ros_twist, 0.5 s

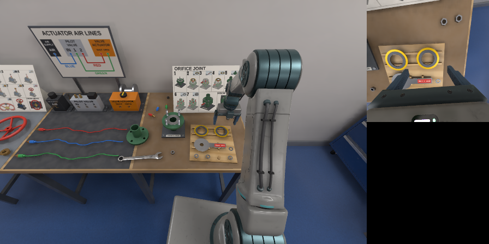R 581 15 110, -1 1 -100, 14 -99 -1, 100. Base. Camera 1 161 741, 65 10 -75, 14 -99 0

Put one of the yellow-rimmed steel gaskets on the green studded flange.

twist: {linear: {x: 0.014, y: -0.001, z: -0.066}, angular: {x: 0.00, y: -0.01, z: 0.02}}
gripper: {position: 0.100}
cmd_vel: {linear: {x: 0.000, y: 0.000}, angular: {z: 0.000}}
